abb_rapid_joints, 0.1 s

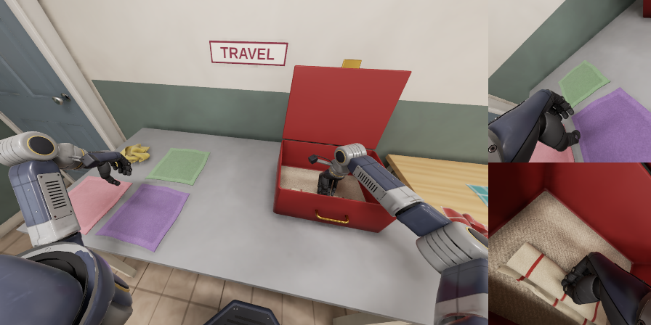R joints 32 71 -77 58 63 -81 26, 589 -221 832, -44 1 -90, 90 -3 -44, 0, tips 14 42 123, 22 48 125, 4 47 124, -12 47 122, -27 49 109. L joints 75 51 -25 94 51 -105 -23, 404 513 982, 0 0 -100, -100 -1 0, 32, tips 15 -23 124, 20 -70 126, 4 -70 126, -12 -71 121, -27 -72 110. Torso joints 539. Base. Head 12 43. Camera 115 18 1406, 72 15 -68, 20 -98 0
T_ROB_R: MoveAbsJ [31.9,71.3,-77.2,58.3,62.8,-80.8,26.2], vmax, fine, tool0;
T_ROB_R: g_MoveTo 0.0;
T_ROB_R: Set_thumb [14.4,42.2,123.3];
T_ROB_R: Set_index [22.3,48.0,125.0];
T_ROB_R: Set_middle [4.4,46.5,124.1];
T_ROB_R: Set_ring [-12.1,47.1,121.9];
T_ROB_R: Set_little [-27.3,49.1,109.2];
T_ROB_L: MoveAbsJ [74.9,50.8,-25.3,94.1,50.6,-105.2,-23.4], vmax, fine, tool0;
T_ROB_L: g_MoveTo 31.9;
T_ROB_L: Set_thumb [15.0,-23.4,124.4];
T_ROB_L: Set_index [20.4,-70.3,125.8];
T_ROB_L: Set_middle [3.6,-70.3,125.6];
T_ROB_L: Set_ring [-12.3,-71.0,121.2];
T_ROB_L: Set_little [-27.2,-72.5,109.6];
Set_torso [539.1];
Set_base [0.0,0.0,0.0];
Set_head [11.6,42.6];

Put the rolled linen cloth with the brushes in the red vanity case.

T_ROB_R: MoveAbsJ [33.4,71.4,-79.0,60.5,64.3,-81.4,27.3], vmax, fine, tool0;
T_ROB_R: g_MoveTo 0.2;
T_ROB_R: Set_thumb [16.6,55.9,117.9];
T_ROB_R: Set_index [20.3,39.2,121.3];
T_ROB_R: Set_middle [4.0,44.3,123.0];
T_ROB_R: Set_ring [-12.1,47.0,121.9];
T_ROB_R: Set_little [-27.4,49.0,109.2];
T_ROB_L: MoveAbsJ [74.9,50.7,-25.4,94.1,50.6,-105.2,-23.4], vmax, fine, tool0;
T_ROB_L: Set_thumb [14.9,-22.7,124.2];
T_ROB_L: Set_ring [-12.2,-71.8,121.2];
T_ROB_L: Set_little [-27.1,-72.7,109.6];
